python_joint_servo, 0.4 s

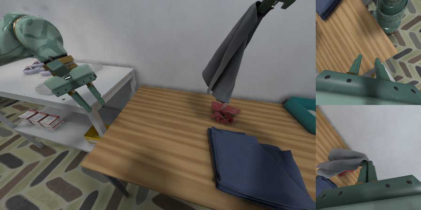R joints 136 45 -75 100 -164 129 -59, 583 -282 1287, 82 -27 -51, 39 -41 83, 3. L joints 121 55 -89 104 -96 110 -138, 480 213 1033, -8 -33 -94, -43 86 -27, 37. Torso joints 220. Base. Head 0 40. Camera 204 0 1263, 77 0 -64, 0 -100 0
right.servo_j([2.376, 0.779, -1.304, 1.754, -2.854, 2.249, -1.026])
right.gripper.move(0.003)
left.servo_j([2.116, 0.960, -1.552, 1.816, -1.672, 1.916, -2.412])
left.gripper.move(0.037)
torso.move(0.220)
base.move(0.000, 0.000, 0.000)
head.move(-0.002, 0.698)

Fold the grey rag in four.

right.servo_j([2.578, 0.579, -1.611, 1.550, -2.832, 2.388, -0.918])
left.servo_j([2.120, 0.961, -1.551, 1.817, -1.672, 1.919, -2.412])
torso.move(0.219)
head.move(-0.005, 0.698)
